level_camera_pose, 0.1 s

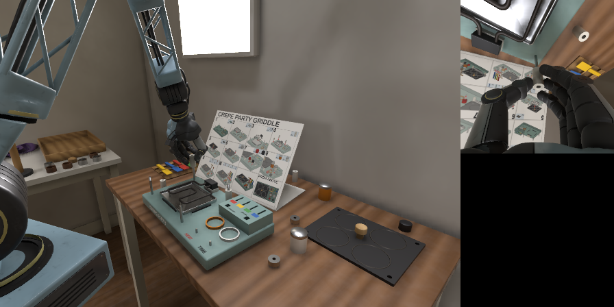R -151 343 932, 11 92 38, -90 -8 44, 15, tips 0 -19 175, 30 12 176, 0 20 179, -30 11 177. Base. Camera 484, -1 34 94, 100 3 0
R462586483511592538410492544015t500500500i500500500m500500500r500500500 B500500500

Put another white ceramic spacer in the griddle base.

R462588483511592538410492544001t500506498m500489496
